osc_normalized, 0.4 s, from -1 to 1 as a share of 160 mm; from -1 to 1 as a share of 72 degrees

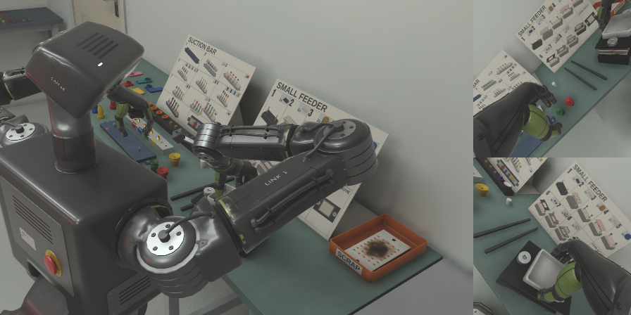R 394 -12 915, 0 1 -100, 99 12 1, 72, tips 15 1 125, 21 87 126, 5 87 125, -12 87 122, -28 85 109. L 379 331 965, 0 0 -100, -90 43 0, 40, tips 15 -19 124, 24 -74 125, 7 -74 125, -10 -40 66, -21 -39 60. Base. Camera -315 -624 1563, 66 56 -50, 67 -74 5

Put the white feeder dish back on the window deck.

[0.000, 0.000, 0.000, 0.000, 0.000, 0.000, -0.76, 0.011, -0.107, -0.002, 0.000, 0.083, 0.000, 0.000, 0.068, 0.001, 0.000, 0.071, 0.000, 0.002, 0.049, -0.009, 0.002, -0.001, -0.001, 0.000, 0.000, 0.000, 0.16, 0.000, 0.000, 0.000, 0.000, 0.000, 0.000, 0.000, 0.000, 0.000, 0.000, 0.000, 0.000, 0.000, 0.000, 0.000, 0.000, 0.000, 0.000]
